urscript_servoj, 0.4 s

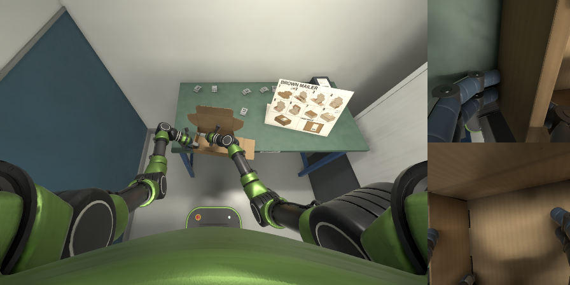R joints -20 5 77 59 -40 81, 587 29 54, 50 22 -84, -16 -93 -34, 126, tips 0 -78 142, 12 66 147, -12 73 145. L joints 7 17 59 59 -95 68, 529 127 18, -1 -36 -93, -17 -92 36, 6, tips 0 17 141, 12 -6 146, -12 -6 146. Torso joints 746. Base. Head 0 62. Camera 95 -2 913, 47 0 -88, 0 -100 0
servoj([-0.3420, 0.0914, 1.3506, 1.0357, -0.6987, 1.4152]) # right
rq_move(0) # right
set_thumb([0.000, -0.078, 0.142]) # right
set_index([0.012, 0.066, 0.147]) # right
set_middle([-0.012, 0.073, 0.145]) # right
servoj([0.1152, 0.2895, 1.0367, 1.0229, -1.6629, 1.1790]) # left
rq_move(244) # left
set_thumb([0.000, 0.017, 0.141]) # left
set_index([0.012, -0.006, 0.146]) # left
set_middle([-0.012, -0.006, 0.146]) # left
set_torso([0.746])
set_base([0.000, 0.000, 0.0000])
set_head([0.0005, 1.0817])

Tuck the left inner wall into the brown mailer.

servoj([-0.4089, 0.1277, 1.3774, 0.6372, -0.7636, 1.7079]) # right
rq_move(32) # right
set_thumb([0.000, -0.056, 0.148]) # right
set_middle([-0.012, 0.070, 0.145]) # right
servoj([0.1196, 0.2927, 1.0272, 1.0346, -1.6668, 1.1722]) # left
rq_move(255) # left
set_thumb([0.000, -0.010, 0.124]) # left
set_index([0.012, 0.006, 0.142]) # left
set_middle([-0.012, 0.006, 0.142]) # left
set_torso([0.745])
